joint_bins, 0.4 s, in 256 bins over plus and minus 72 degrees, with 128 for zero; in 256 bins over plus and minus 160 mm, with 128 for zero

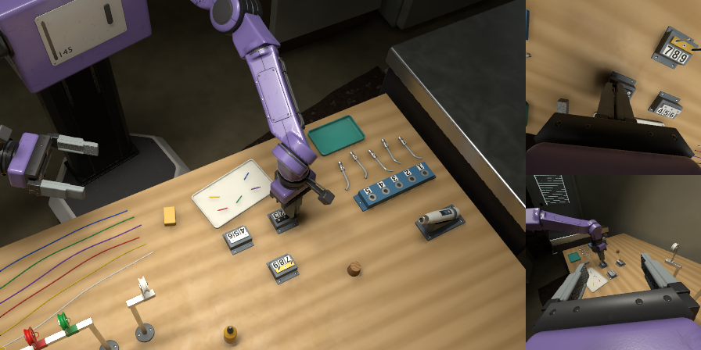R joints 142 100 44 138 101 22 -31, 478 -193 303, 68 72 -15, 73 -67 12, 94. L joints 101 5 37 39 117 76 0, 691 165 53, 10 0 -99, 2 -100 0, 7. Torso joints 724. Camera 1080 -311 1199, -37 36 -86, 63 78 5

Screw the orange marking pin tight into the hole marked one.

128 128 128 128 127 128 129 255 127 128 129 127 125 129 131 1 128
